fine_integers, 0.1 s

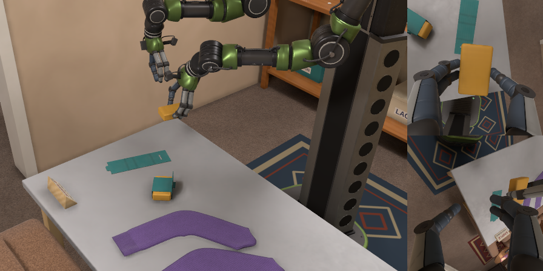R 557 -238 180, -2 42 -91, -4 91 42, 53, tips 0 -36 145, 12 34 146, -12 34 146. L 565 -73 146, 39 1 -92, 4 -100 0, 48, tips 0 33 145, 12 -32 146, -12 -32 146. Base. Camera 1053 1185 981, -35 -74 -57, -91 41 4
55660,-23817,17989,646,-30543,-6774,5297,0,-3558,14523,1152,3449,14637,-1152,3449,14637,56527,-7301,14616,-30721,-701,-6294,4829,0,3292,14463,1152,-3245,14646,-1151,-3250,14612,0,0,0

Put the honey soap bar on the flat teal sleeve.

55688,-23842,17944,646,-30542,-6785,5288,0,-3530,14530,1151,3488,14608,-1151,3488,14608,56550,-7326,14606,-30709,-698,-6290,3351,0,1459,14049,1152,-1574,14258,-1151,-1577,14220,384,-4867,792
